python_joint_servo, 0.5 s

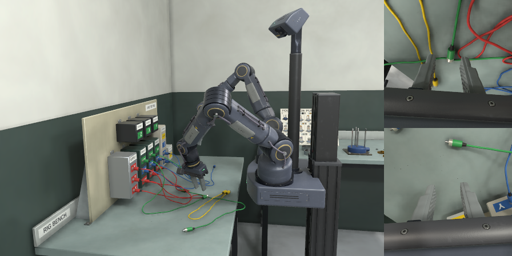R joints -1 25 -20 101 -19 40 20, 485 -360 162, 19 -9 -98, 42 91 0, 34. L joints 28 45 37 112 -38 47 -88, 385 129 72, -18 -30 -94, 85 -52 1, 34. Torso joints 517. Base. Camera 137 1500 574, 20 -97 -16, -98 -20 -2
right.servo_j([-0.022, 0.430, -0.356, 1.754, -0.332, 0.690, 0.342])
right.gripper.move(0.034)
left.servo_j([0.492, 0.783, 0.642, 1.959, -0.656, 0.825, -1.529])
left.gripper.move(0.034)
torso.move(0.517)
base.move(0.000, 0.000, 0.000)

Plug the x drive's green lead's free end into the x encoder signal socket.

left.servo_j([0.442, 0.826, 0.653, 1.922, -0.670, 0.873, -1.567])
